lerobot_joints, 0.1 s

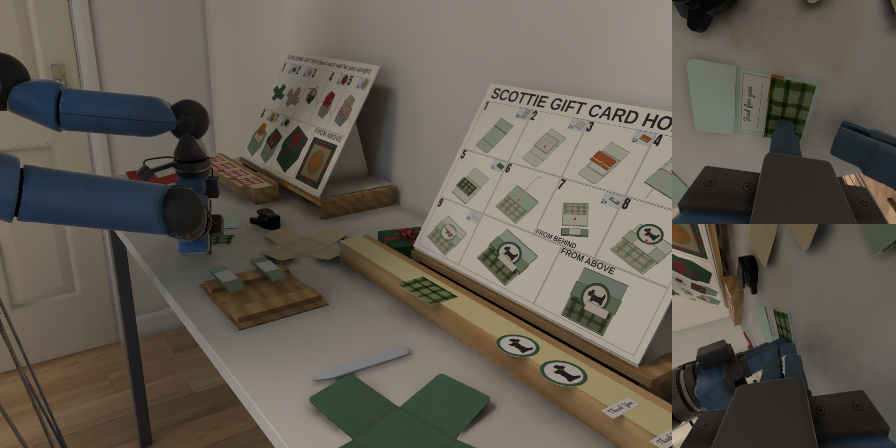R joints 18 -16 89 64 -61 -3, 430 -146 38, 59 64 -50, -34 -37 -87, 9. L joints -39 22 61 0 -83 -4, 456 -86 14, 0 0 -100, -68 -73 0, 0. Torso joints 812. Base. Camera -162 -1059 452, 67 65 -35, 70 -72 -1
{"right_j1.pos": 18.1, "right_j2.pos": -15.9, "right_j3.pos": 89.3, "right_j4.pos": 64.5, "right_j5.pos": -60.7, "right_j6.pos": -3.3, "right_grip.pos": 9, "left_j1.pos": -38.8, "left_j2.pos": 22.1, "left_j3.pos": 60.9, "left_j4.pos": -0.1, "left_j5.pos": -82.7, "left_j6.pos": -4.4, "left_grip.pos": 0, "t1.pos": 811.9, "forward.pos": 0.0, "left.pos": 0.0, "turn_left.pos": 0.0}

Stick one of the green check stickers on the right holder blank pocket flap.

{"right_j1.pos": 18.1, "right_j2.pos": -15.9, "right_j3.pos": 89.3, "right_j4.pos": 64.4, "right_j5.pos": -60.7, "right_j6.pos": -3.3, "right_grip.pos": 10, "left_j1.pos": -38.8, "left_j2.pos": 22.1, "left_j3.pos": 60.5, "left_j4.pos": -0.1, "left_j5.pos": -82.4, "left_j6.pos": -4.3, "left_grip.pos": 0, "t1.pos": 811.7, "forward.pos": 0.1, "left.pos": 0.0, "turn_left.pos": 0.0}
